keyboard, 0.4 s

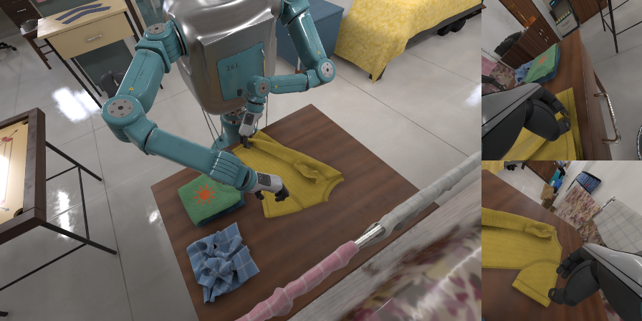R 13 627 310, 0 100 0, 100 0 2, 32, tips 15 24 124, 21 70 126, 4 70 126. L -50 691 593, 4 100 7, 45 -8 89, 6, tips 16 -40 121, 20 -59 123, 4 -64 123. Base. Camera 1430, -10 81 58, 99 12 0

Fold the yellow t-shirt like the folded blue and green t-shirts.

L> a2 s3 x6 thumb 0 -2 0 index 0 2 -1 middle 0 3 0
